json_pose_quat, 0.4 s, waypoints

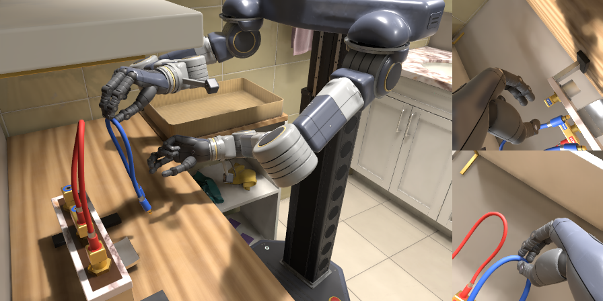R 573 -29 1151, 81 15 -57, 56 10 82, 4, tips 17 39 123, 24 59 126, 7 57 124, -10 43 56, -22 42 51. L 468 -71 959, 97 26 0, -26 97 0, 29, tips 15 -25 124, 24 -69 125, 7 -69 125, -10 -40 66, -21 -39 59. Base. Camera 804 583 1432, -55 -66 -50, -77 64 0
{"right": {"position": [0.573, -0.029, 1.151], "rotation": [0.295, 0.571, 0.679, 0.356], "gripper": 0.004, "thumb": [0.017, 0.039, 0.123], "index": [0.024, 0.059, 0.126], "middle": [0.007, 0.057, 0.124], "ring": [-0.010, 0.043, 0.056], "little": [-0.022, 0.042, 0.051]}, "left": {"position": [0.468, -0.071, 0.959], "rotation": [0.700, -0.091, 0.702, 0.091], "gripper": 0.029, "thumb": [0.015, -0.025, 0.124], "index": [0.024, -0.069, 0.125], "middle": [0.007, -0.069, 0.125], "ring": [-0.010, -0.040, 0.066], "little": [-0.021, -0.039, 0.059]}, "base": [0.000, 0.000, 0.000]}

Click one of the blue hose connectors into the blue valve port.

{"right": {"position": [0.584, -0.028, 1.151], "rotation": [0.285, 0.544, 0.699, 0.366], "gripper": 0.000, "thumb": [0.017, 0.055, 0.117], "index": [0.022, 0.048, 0.122], "middle": [0.006, 0.050, 0.121], "little": [-0.021, 0.041, 0.052]}, "left": {"position": [0.483, -0.068, 0.960], "rotation": [0.693, -0.081, 0.713, 0.066], "thumb": [0.014, -0.025, 0.124], "ring": [-0.010, -0.040, 0.065]}}
